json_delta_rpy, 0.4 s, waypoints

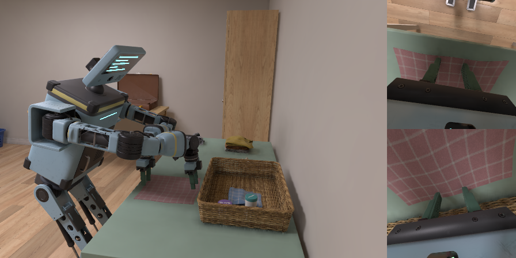R 600 -30 31, 14 -1 -99, 5 100 -1, 48. L 360 -43 30, 0 -1 -100, 6 100 -1, 48. Base. Camera 827 -1233 622, -19 95 -25, 98 20 1

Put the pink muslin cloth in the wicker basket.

{"right": {"position": {"x": 0.6, "y": 0.3, "z": -15.9}, "rotation": {"roll": 0.1, "pitch": 0.0, "yaw": 0.0}}, "left": {"position": {"x": 0.4, "y": -0.5, "z": -16.0}, "rotation": {"roll": -0.1, "pitch": -0.1, "yaw": 0.0}}}
